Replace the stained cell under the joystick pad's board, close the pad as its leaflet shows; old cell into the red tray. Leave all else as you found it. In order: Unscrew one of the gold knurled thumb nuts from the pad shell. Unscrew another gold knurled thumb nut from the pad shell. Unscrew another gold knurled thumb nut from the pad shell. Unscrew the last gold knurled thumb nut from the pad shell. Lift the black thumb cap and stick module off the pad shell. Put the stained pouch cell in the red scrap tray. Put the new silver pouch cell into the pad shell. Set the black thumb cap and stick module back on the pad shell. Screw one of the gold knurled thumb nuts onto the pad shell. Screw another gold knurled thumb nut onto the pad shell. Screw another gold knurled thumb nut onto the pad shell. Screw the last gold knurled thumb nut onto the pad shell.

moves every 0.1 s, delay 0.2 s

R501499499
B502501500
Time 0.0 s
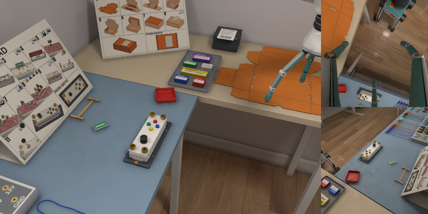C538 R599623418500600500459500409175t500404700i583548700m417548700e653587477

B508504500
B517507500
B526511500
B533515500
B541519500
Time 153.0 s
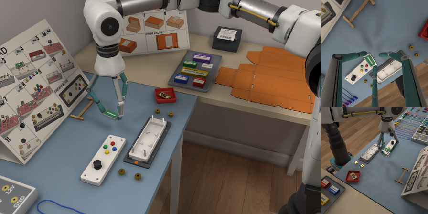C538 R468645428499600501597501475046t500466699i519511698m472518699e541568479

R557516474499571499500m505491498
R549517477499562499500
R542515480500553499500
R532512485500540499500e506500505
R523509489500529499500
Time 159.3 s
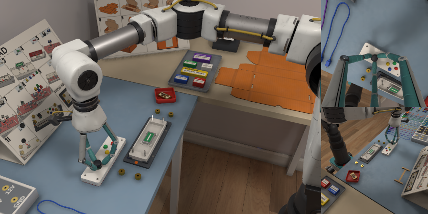C538 R455658389500600500532500595018t500484699i513508699m487508699e520578450

Rt500516494i480488492m519489492
R500499499
Rt500511496i485490494m514491495
Rt500509497i488491495m510493496
R501497498501500500500
R501494498502500500500
R500491498i488492495
R500489498503500499500
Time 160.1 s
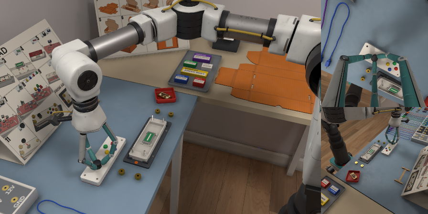C538 R455658389500600500532500595017t500485698i513508699m488507698e520578449

R500488499
R501488499
R501491499t500511497i487489494m513492495
R501494498t500512496i485488493m516491494
Rt500514495i483487492m518490493
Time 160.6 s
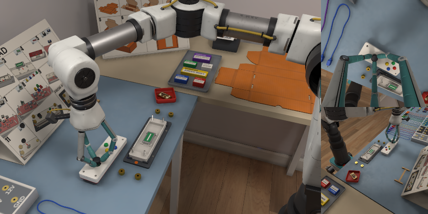C538 R455655389501600503532497595017t500485698i513508699m487507698e519576448

Ri482487492
R501498499m517490493
hold
hold
hold
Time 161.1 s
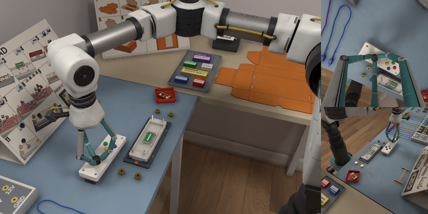C538 R455654389501600503532497595016t500485698i513508699m488508698e519576448

R501489499
R501479499
R501470499
R503469500
R508474504
R516482509
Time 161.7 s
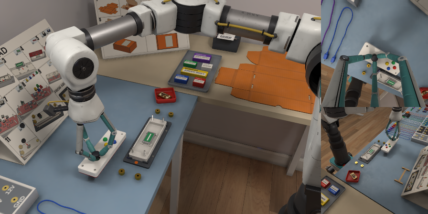C538 R455647389501600503532497595016t500485698i513508699m488508698e519572448

R524489515
R531494519
R535497521
R537498522
R538498523
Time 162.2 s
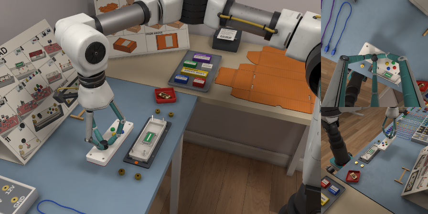C538 R464643394501600503532497595016t500485698i513508699m488508698e524569457

R539499523
R539499523
R538499523500499499500
R534498521
R530499518t500513496i482486491m516489492
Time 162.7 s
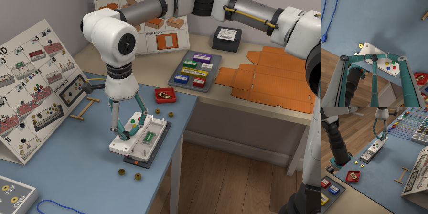C538 R478643403500600503532497595016t500485698i513508699m488508698e533569471

R523501513
R516503509
R509503504
hold
hold
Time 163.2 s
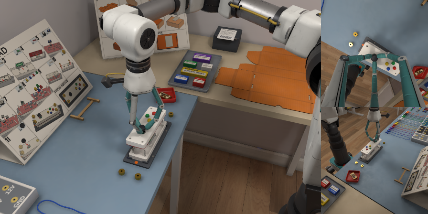C538 R487644409501600502532497595016t500485698i513507698m488507698e540570478

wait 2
R500501499e501498501
R500502499501499500500
R500503499
R501503499
R501504499
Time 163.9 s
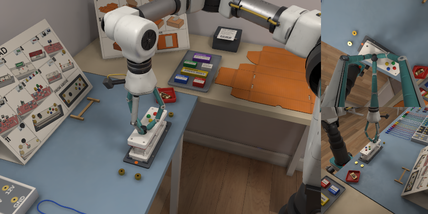C538 R487645409501600503531497595016t500485698i513507698m488507698e540569478

R501505499
R500506499
R500505499
R500504499
hold
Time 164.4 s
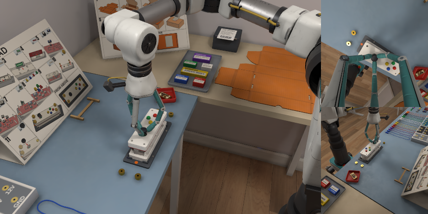C538 R487647409501600503531497595016t500485698i513507698m488507698e539570478

hold
hold
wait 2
R501495499
R501490499
R501487499
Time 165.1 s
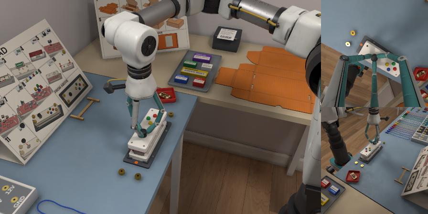C538 R487648409501600503531497595016t500485698i513507698m488507698e539571478

R501486498
hold
hold
R500496499
hold
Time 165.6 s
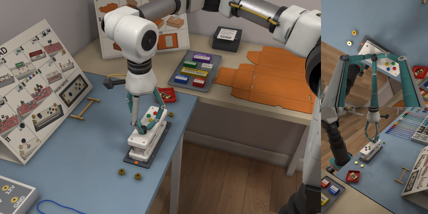C538 R487644409501600503531497595016t500485698i513507698m488507698e540569478

hold
hold
R501501498500499500500m516490494
R501504497500498500500
R501506497
R501506498
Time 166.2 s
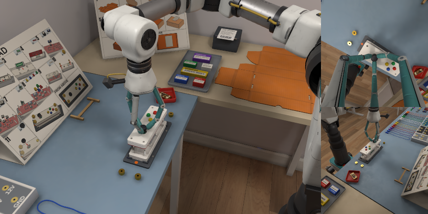C538 R487644409501600503530497595016t500485698i513507698m488507698e540569478

R500506499
R500505499
R500505499
R501504498
R501503498
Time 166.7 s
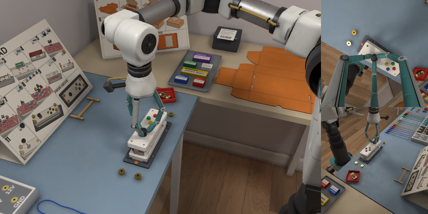C538 R487647409501600503529497596016t500485698i513507698m487507699e539570478

hold
hold
hold
hold
hold
hold
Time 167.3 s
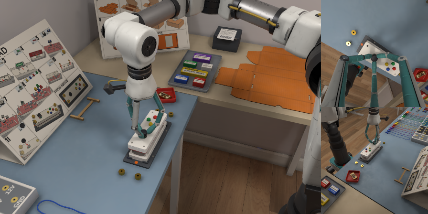C538 R487648409501600503529497596016t500485698i513507698m488507699e539571478

R501500499
R501502499500499500500
R501504499
R500505499
R500506499499499501500
R500506499
R500506499
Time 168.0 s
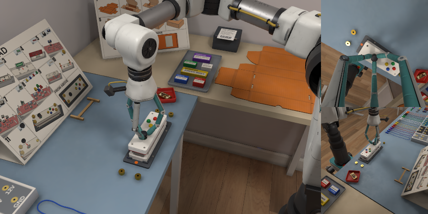C538 R487650409501600502528497596016t500485698i513507698m487507699e539572478

R500506499499500501500
R500506499
R500506499498500500500
R500504499
R500503499499500500500
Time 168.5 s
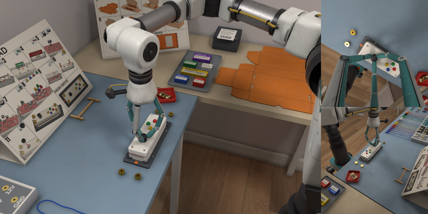C538 R487653409500600500528499596016t500485698i513507698m487507698e540574479

Rt501513496i483487492m517491493
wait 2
Rt500509497i489492495m511494495
R500498499500499500500t500502499i497498499m503499499
R500492499500497500500t500499500i501500500m499500500
R500486498500494500500t500499500i501501500m499501500
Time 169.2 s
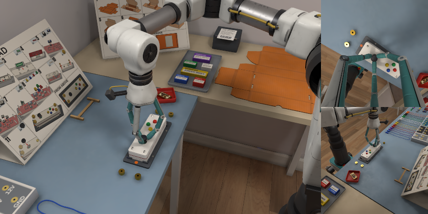C538 R487654409500600500527500596018t500483699i513507698m487507698e540575479

R498485494500488500500t500498500i502501500m498501500
R495489489500482500500t500498500i502501500m498501500
R488497478500472500500t500497500i503502500m497502500
R482504469500462500500i503502501m497502501
R476509459500453500500t500498501i502502501m497502501
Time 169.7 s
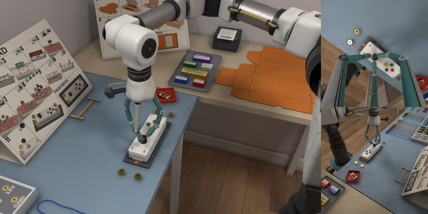C538 R485650407500600500511500599024t500481699i516508698m484508699e539574477

R473511454500448501500t500498501i502502501m498502501e468508460
R474512455500449501500
R477510460500455501500m499501500
R483507468500465501500
R488505477500474501500
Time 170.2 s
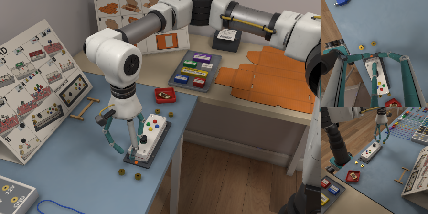C538 R476654391501600500451500587031t500478700i519511699m481511700e527576463

R493503486
hold
R499500496500497500500
R500499498
hold
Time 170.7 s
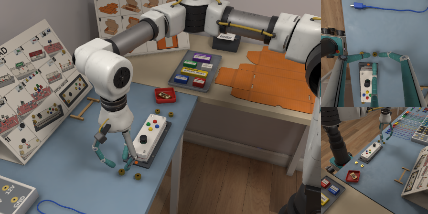C538 R472656386500600500432500573031t500478700i519511699m481511699e524577458

hold
R500505500t500501500m501500500
R499512500t500502500i499499500m502499500
R499518500t500505499i495497499m505497499
R499520499t500501500i499499500m501499500
R500518499
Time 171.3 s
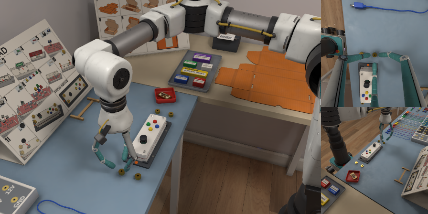C538 R472658386500600500432500573029t500479700i518510699m482511699e524579458

R501514499t500501501i499500501m501499501
R501508499t500504499i495498499m504497499
R501504499t500502500i498499500m502499500
Rt500502499i498499499m502499499
Rt500505498i495497498m506497498
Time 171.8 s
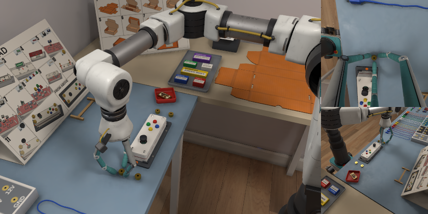C538 R472664386500600500432500573020t500483699i514508699m486508699e523582458

Rt500504500i497498500m503498500
R500499499500499500500i498499501m502499501
Rt500499500i499499500m501500500
Rt500504498i494496497m507496497
Rt500508497i489493495m512493495
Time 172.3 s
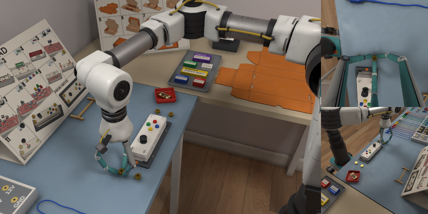C538 R472664386500600500432500573015t500486699i512507699m488507699e523582458

Rt500509497i489494495
hold
R501499499i489494496m510495496
R501498499500499500500
R501490499500495500500
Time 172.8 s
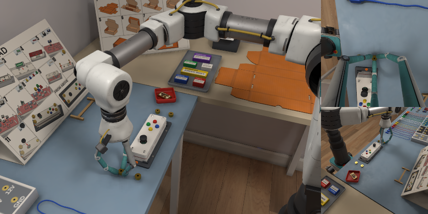C538 R472664386500600500431500573012t500487698i511506698m489506698e523582458

R501480499500488500500
R501469500500476501500
R502464502500466501500
R505466509500457500500
R509473517500453500500
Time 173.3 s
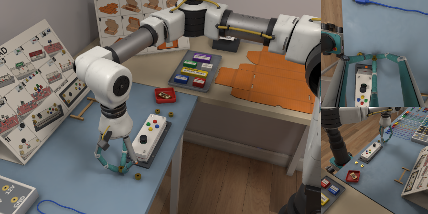C538 R472658386500600500422500562012t500487698i511506698m489506698e524579458

R513483526500452500500
R515490532500454500500
R516496532501459500500
R514499528501466499500
R510504519501476499500
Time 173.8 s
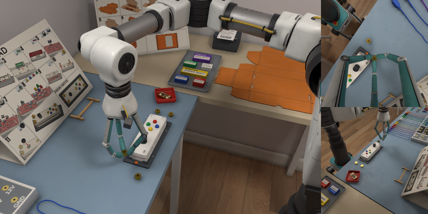C538 R476650394500600499400500507012t500487698i511506698m489506698e530576467

R507507512500485499500
R503507505500492500500
R502504502
hold
hold
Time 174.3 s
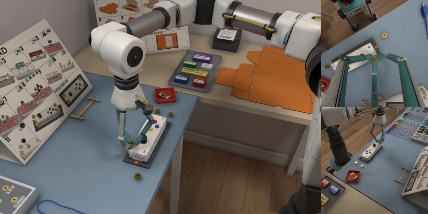C538 R479652401500600500402500480012t500487698i511506698m489506698e533578472

hold
R500500499
R500502499
R501504499
R501505499
hold
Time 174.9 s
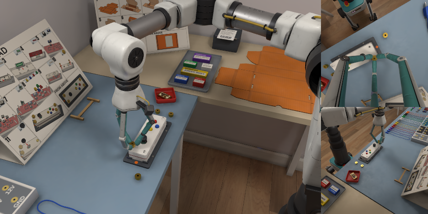C538 R479653401500600500402500479012t500487698i511506698m489506698e533578472

hold
hold
hold
R501499498500525500500e500497500
R501499498500550500500t500507498i489492496
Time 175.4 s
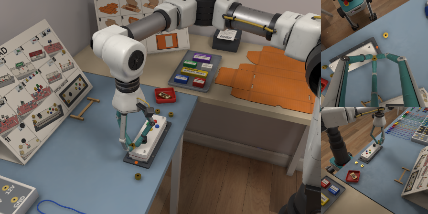C538 R479654401500600500402500479012t500487698i511507698m490506698e533578472

R501499498500571500500
R501499498500580500500
R500499498500584500500i488494495
R500499498500585500500e501497501
R500499498500586500500
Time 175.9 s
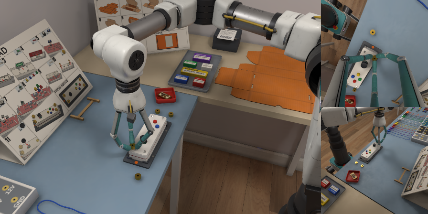C538 R479654401500600500424500565012t500487698i512505698m490506698e533577472

R500499498500585500500
R500499498500586500500
R500499499500585500500
R500499499500586500500e500496499
R500499499500586500500
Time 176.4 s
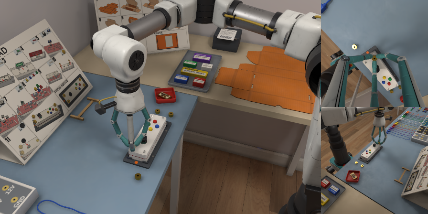C538 R479654401500600500514500599012t500487698i511506698m489506698e533576471

R500499499500586500500
R501499499500586500500
R500499499500585500500
R500499499500585500500e500495500
R500499499500586500500
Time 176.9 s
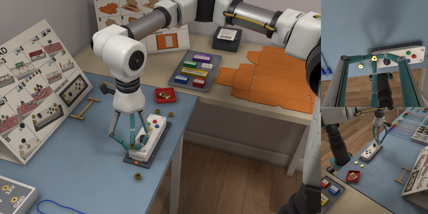C538 R479654401500600500595500530012t500487698i511506698m490506698e533575471

R500499499500586500500i488495496
R501499499500586499500
R501499499500586499500
R501499499500586499500
R501499499500585500500e501494500
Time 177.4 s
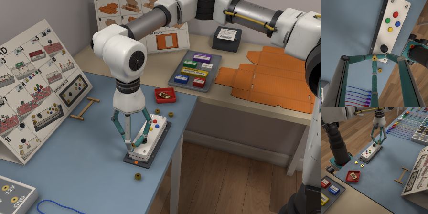C538 R479654401500600500568500427012t500487698i511506698m490506698e533573471

R501499499500585500500
R501499499500581500500t500505498i491495496m507496497
R501499499500562500500t500502499i497498499m502499499
R501498499500534500500t500499500i501500500m499500500
R500497498500493500500t500499500i501501500m499501500
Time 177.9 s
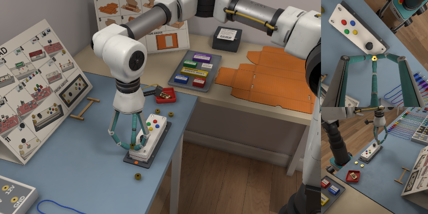C538 R479654401500600500464500407014t500487698i512506698m489507698e533570471

R500497498500457500500t500498500i501501500m498501500
R500497499500433500500i501501500
R501497499501421500500e500504501
R501498499501417500500
R501498499500415500500
